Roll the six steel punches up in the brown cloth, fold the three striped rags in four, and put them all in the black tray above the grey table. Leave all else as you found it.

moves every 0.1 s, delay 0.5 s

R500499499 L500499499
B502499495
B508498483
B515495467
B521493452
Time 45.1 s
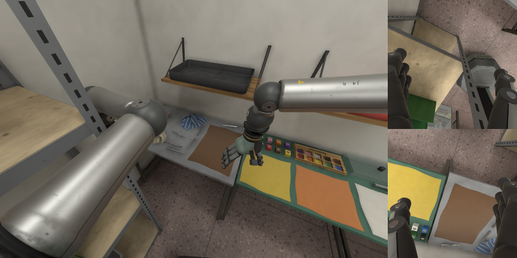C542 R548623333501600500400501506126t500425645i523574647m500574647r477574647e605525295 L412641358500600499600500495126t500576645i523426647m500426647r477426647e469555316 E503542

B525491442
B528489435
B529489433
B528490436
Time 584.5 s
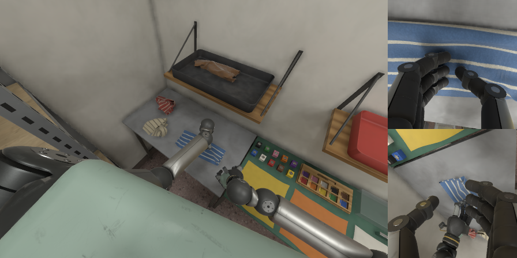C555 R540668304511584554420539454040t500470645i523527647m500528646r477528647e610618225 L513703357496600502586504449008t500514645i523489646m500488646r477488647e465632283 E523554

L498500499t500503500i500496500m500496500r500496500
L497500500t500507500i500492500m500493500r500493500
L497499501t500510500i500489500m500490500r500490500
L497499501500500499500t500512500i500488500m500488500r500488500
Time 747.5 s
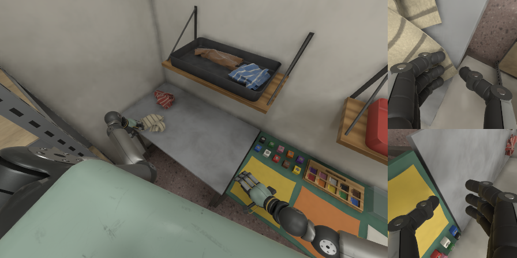C555 R553668292463565566461424553040t500470645i523528647m500528647r477528646e637580215 L406691379515592537466540415023t500521644i523480647m500480647r477479647e453633288 E523554

Li500499501
hold
Lt500498500i500501500m500502500r500501500
L500501500503500498500t500495500i500505500m500505500r500504500
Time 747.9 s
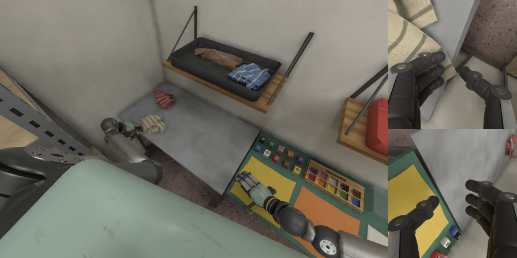C555 R553668292463565566461424553040t500470645i523528647m500528647r477528646e637580215 L405691377517588543467547418019t500518644i523482646m500481646r477481646e457632290 E523554

L500501501506500497500i500506500
L501500501506500498500t500495500m500505500r500504500
L501500501503500499500t500495500i500506500m500505500r500504500
L500499500t500495500i500506499m500505500r500504500
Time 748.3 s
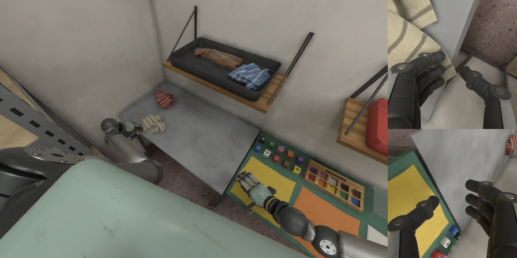C555 R553668292463565566461424553040t500470645i523528647m500528647r477528646e637580215 L405691377517588544467547418021t500520645i523481647m500481647r477481646e457632290 E523554

L500499500t500495500i500506500m500505500r500504500
L500498500t500495500i500507499m500506500r500505500
L500498499499500500500t500495500m500506499r500505500
L500498499498500501500t500495500i500507499m500506499r500505500
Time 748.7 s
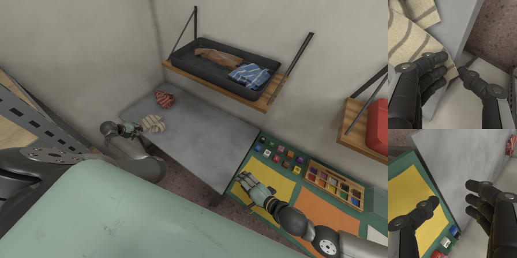C555 R553668292463565566461424553040t500470645i523528647m500528647r477528646e637580215 L405691378520584550469554422011t500515645i523485647m500486647r477485646e460630293 E523554

L499498499497500501500t500495500i500506500m500506500r500505500
Lt500494500r500505500
Lt500493499i500506499m500508499r500505500
Lt500498499i500507499m500503498r500505500
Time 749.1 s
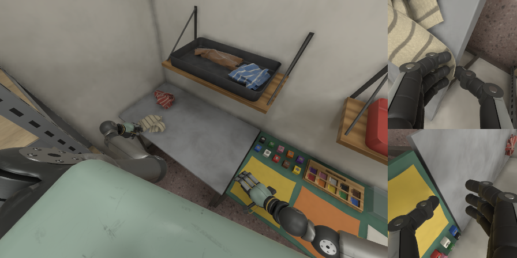C555 R553668292463565566461424553040t500470645i523528647m500528647r477528646e637580215 L405690378520584550469554422001t500509645i523491647m500490647r477490647e460630293 E523554

Lt500493497i500504498m500507497r500502499
Lt500488495i500506497m500510496r500503498
Lt500484492i500508496m500513495r500505497
Lt500483491i500509496m500514495r500505497
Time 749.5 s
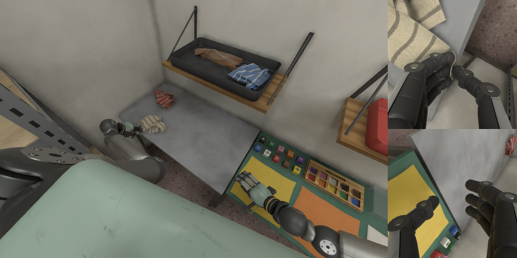C555 R553668292463565566461424553040t500470645i523528647m500528647r477528646e637580215 L405690378519586547468551420000t500508647i523494648m500491649r477495647e460630292 E523554

hold
Lt500484492
Lr500501500
Li500505498
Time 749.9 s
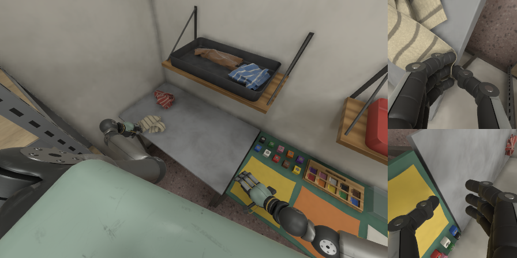C555 R553668292463565566461424553040t500470645i523528647m500528647r477528646e637580215 L405690378520586547469551420000t500507646i523496647m500490649r477498645e460630292 E523554

hold
hold
R499497500 L500499499
R499491500e500491501 L500493499e501492499
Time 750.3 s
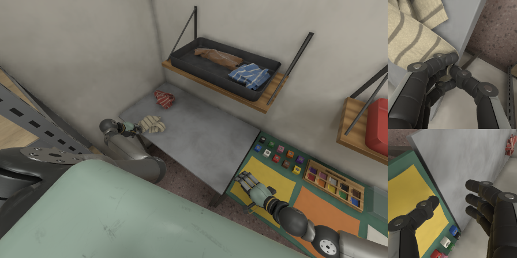C555 R553668292463565566461424553040t500470645i523528647m500528647r477528646e637580215 L405690378520586547469551420000t500504645i523499645m500488650r477502644e459630293 E523554

R500482499e500483501 L499483499e501483499
R500476499e500478500 L499476500e501479499
R499475499e501478499 L500475499e501480500
R499477499e500479500 L500476499e501480500
R500481499e500481501 L499480499e499481499
R500486499e499484503 L500486500e497482498
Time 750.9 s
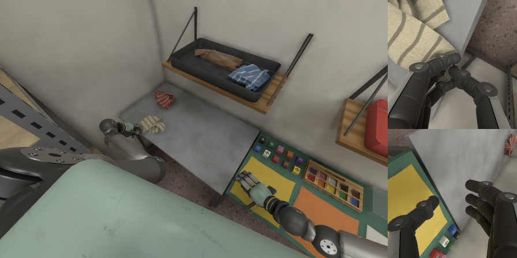C555 R553668292463565566461424553040t500470645i523528647m500528647r477528646e637579214 L405689377520586547468551420000t500503645i523503644m500488650r477502644e460630292 E523554

Re498491504 Le497489497
L499499499
hold
hold
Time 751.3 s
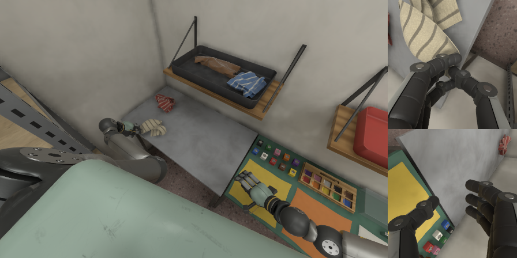C555 R553666292463565567461424553040t500470645i523528647m500528647r477528646e637579214 L405688377519586547468551420000t500503645i523504644m500488650r477502644e461630293 E523554

hold
R496499502499503504500 L508488500500499502500
R493499505498505508500 L516477501499498503500
R493499505497506509500 L520474501498498503500
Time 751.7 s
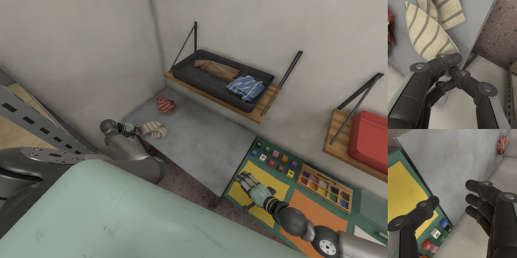C555 R553669292463565566461424553040t500470645i523528647m500528647r477528646e637580215 L405690377519586547468551420000t500503645i523504644m500488650r477502644e460630292 E523554

R493500505497506509500 L519474500498498504500
R493499506497506509500 L518475500498497504500t500489494
R492499506497506509500 L519475500498497503500
R492499505497505509500 L522474499
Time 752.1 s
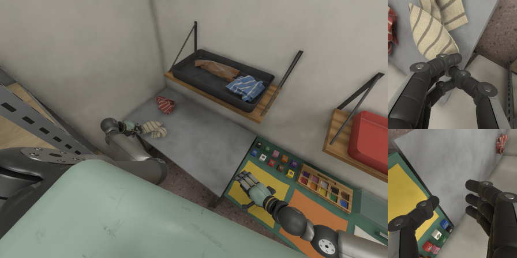C555 R552668293462564567468423555040t500470645i523528647m500528647r477528646e637581216 L409685378517587547468550419000t500503645i523504644m500488650r477502644e463631289 E523554

R493499505497505509500 L524474498500500501500
R493500506497506509500 L526474498499501501500
R493500505497506509500 L526474497
R492499505497506509500 L525474496
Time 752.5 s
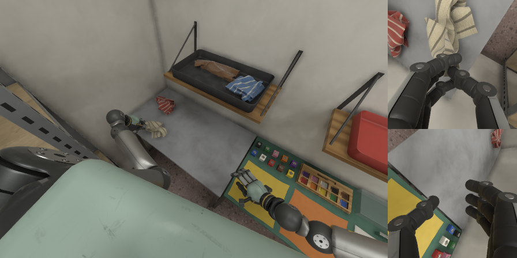C555 R549668296459562567484423561040t500470645i523528647m500528647r477528646e635583218 L417674378510589545469545416000t500501644i523504644m500487650r477502644e464634281 E523554

R492499506497506509500 L526474497499500500500
R493500506497506509500 L526475497499500501500
R493500505497506509500 L525475497499501501500
R492500505497506509500 L525475496
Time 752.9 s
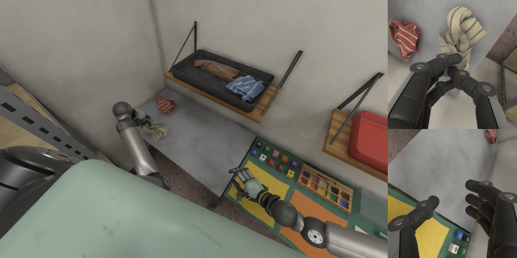C555 R546669299457559568500425566040t500470645i523528647m500528647r477528646e634585220 L429663378508590543468544416000t500501644i523504644m500487650r477502644e464635276 E523554

R492500506497506509500e497505509 L526475495
R493501507496505509500 L527476492502501499500
R493501507496505509500 L527477491504502499500
R492500506497506509500 L527478490505502498500
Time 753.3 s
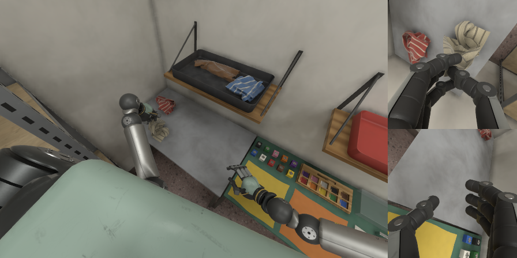C555 R543669302455557569517429569040t500470645i523528647m500528647r477528646e633588222 L440652376507590542467542416000t500501644i523504644m500487650r477502644e462636274 E523554

R492500506497506509500 L527478488504502498500
R492501506496505509500 L527478488504502498500
R493501506496505509500 L527479489505502498500
R493501506496506509500 L527479489505502497500
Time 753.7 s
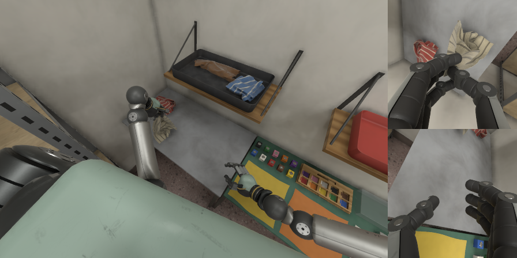C555 R540669305453554570532437571040t500470645i523528647m500528647r477528646e631590225 L453641374509589545466545417000t500501644i523504644m500487650r477502644e462636272 E523554

R492502506496506509500 L527478489505502498500
R492501506497505509500 L527478489504502498500
R492501507497505509500 L526479489504501498500
R493501507496506509500 L527479489505502498500
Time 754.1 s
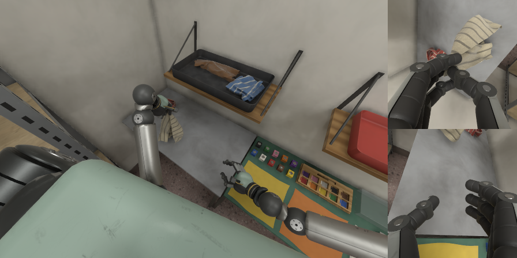C555 R536669308452552571546447571040t500470645i523528647m500528647r477528646e629594227 L465632369512585551465551422000t500501644i523504644m500487650r477502644e463636269 E523554

R493501506497506508500 L525480489504502498500
R495500503498503505500 L515487493502501498500
hold
hold
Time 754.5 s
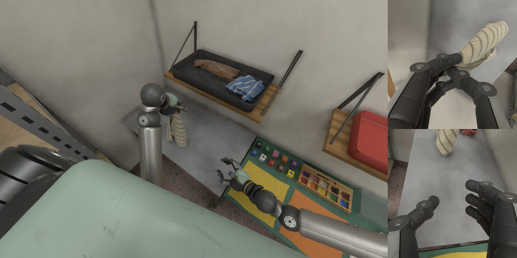C555 R533670311451549572559458569040t500470645i523528647m500528647r477528646e627597229 L477622365516581556465558426000t500501644i523504644m500487650r477502644e462637268 E523554

hold
hold
hold
hold
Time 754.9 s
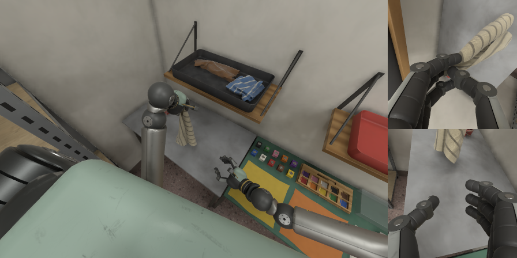C555 R531671313450547573565466567040t500470645i523528647m500528647r477528646e625599229 L485617362518579559465561429000t500501644i523504644m500487650r477502644e461637269 E523554

hold
hold
hold
hold
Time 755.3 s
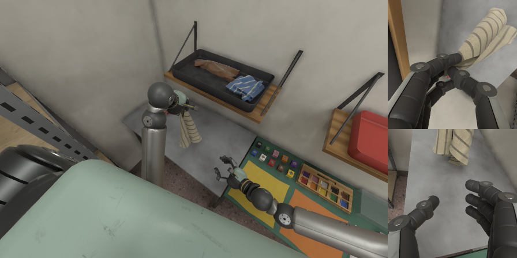C555 R532671313450548573565465567040t500470645i523528647m500528647r477528646e625599229 L485617362518579559465561429000t500501644i523504644m500487650r477502644e461637269 E523554

hold
hold
hold
hold
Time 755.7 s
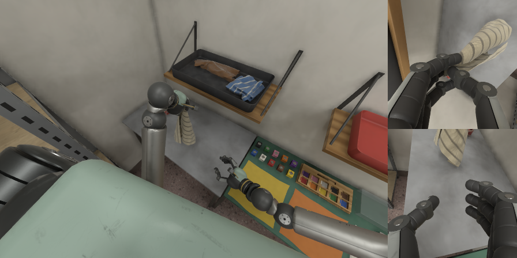C555 R532671313450548573565465567040t500470645i523528647m500528647r477528646e625599229 L485617362518579559465561429000t500501644i523504644m500487650r477502644e461637269 E523554

hold
hold
hold
hold
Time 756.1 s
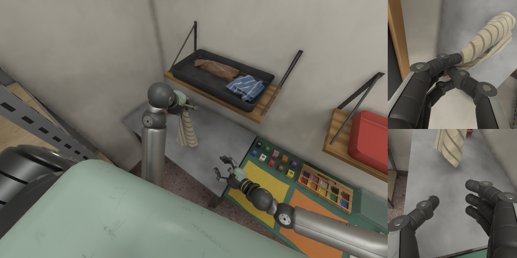C555 R532671313450548573565465567040t500470645i523528647m500528647r477528646e625599229 L485617362518579559465561429000t500501644i523504644m500487650r477502644e461637269 E523554

hold
hold
hold
hold
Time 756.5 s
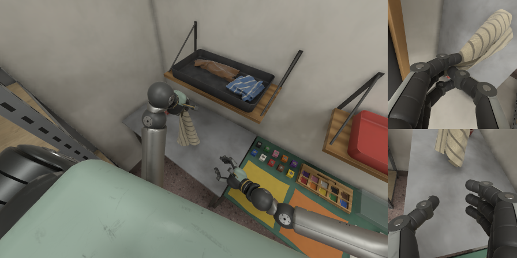C555 R532671313450548573565465567040t500470645i523528647m500528647r477528646e625599229 L485617362518579559465561429000t500501644i523504644m500487650r477502644e461637269 E523554

hold
hold
hold
hold
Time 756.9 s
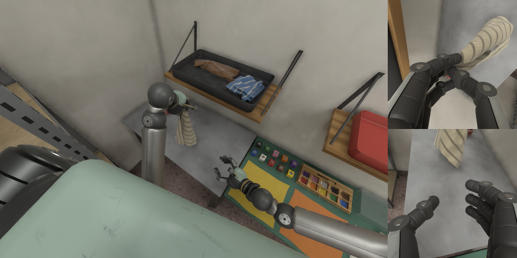C555 R532671313450548573565465567040t500470645i523528647m500528647r477528646e625599229 L485617362518579559465561429000t500501644i523504644m500487650r477502644e461637269 E523554

hold
hold
hold
hold
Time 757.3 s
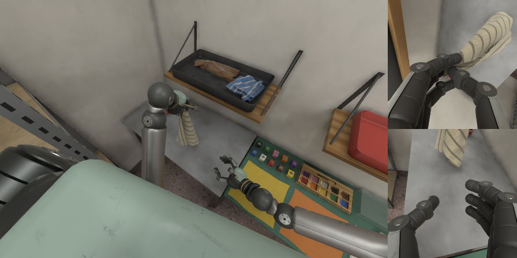C555 R532671313450548573565465567040t500470645i523528647m500528647r477528646e625599229 L485617362518579559465561429000t500501644i523504644m500487650r477502644e461637269 E523554

hold
hold
hold
hold
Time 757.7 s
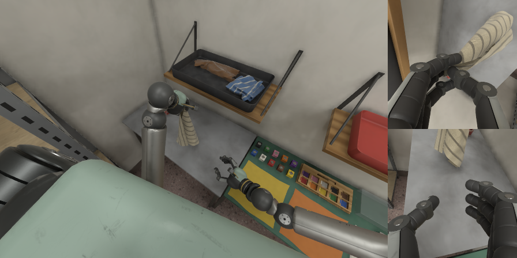C555 R532671313450548573565465567040t500470645i523528647m500528647r477528646e625599229 L485617362518579559465561429000t500501644i523504644m500487650r477502644e461637269 E523554

hold
hold
hold
hold
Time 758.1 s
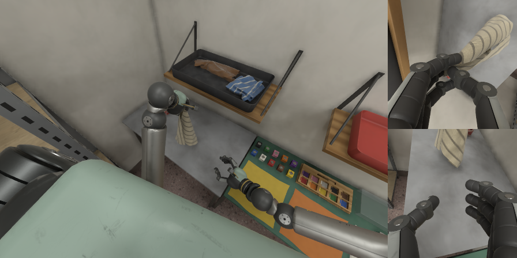C555 R532671313450548573565465567040t500470645i523528647m500528647r477528646e625599229 L485617362518579559465561429000t500501644i523504644m500487650r477502644e461637269 E523554

hold
hold
hold
hold
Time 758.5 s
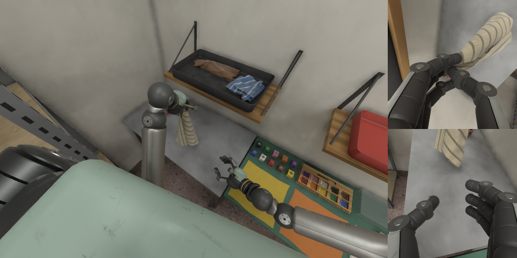C555 R532671313450548573565465567040t500470645i523528647m500528647r477528646e625599229 L485617362518579559465561429000t500501644i523504644m500487650r477502644e461637269 E523554

hold
hold
hold
hold
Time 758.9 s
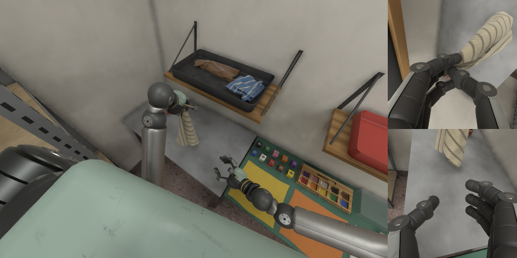C555 R532671313450548573565465567040t500470645i523528647m500528647r477528646e625599229 L485617362518579559465561429000t500501644i523504644m500487650r477502644e461637269 E523554

R485502509500501503500t500502500i500498500m500498500r500499500e491507513
R472505518499501506500t500505500i500495500m500495500r500496500e482515523
R466506521498501507500r500495500e478518524
R467507520497501507500t500504499i500498500m500498500r500498500e477518521
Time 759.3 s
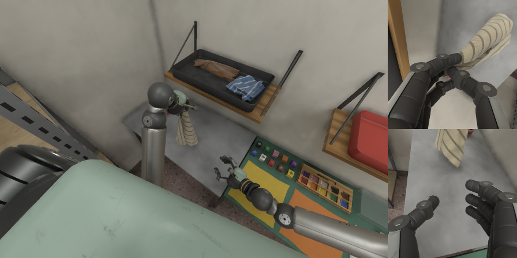C555 R532671313450548573565465567040t500470645i523528647m500528647r477528646e625599229 L485617362518579559465561429000t500501644i523504644m500487650r477502644e461637269 E523554

R467506520498501508500t500501500i500499500m500499500e476517520
R468506519498501507500t500501500i500499500m500499500r500499500e475516520
R468505519498501507500e474515518
R467505519498501507500e472515518
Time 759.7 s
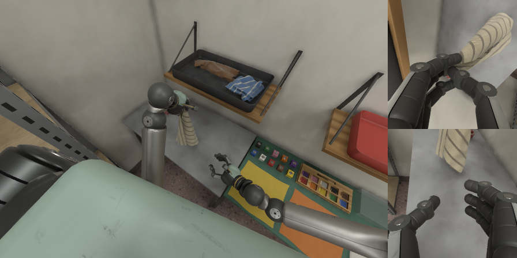C555 R522673319448545572568471567033t500474645i523524647m500524647r477525646e619605237 L485617362518579559465561429000t500501644i523504644m500487650r477502644e461637269 E523554

R468506519498502507500e471514516
R470506518498502507500e472513515
R482503510e483507509
R494500503500500501500
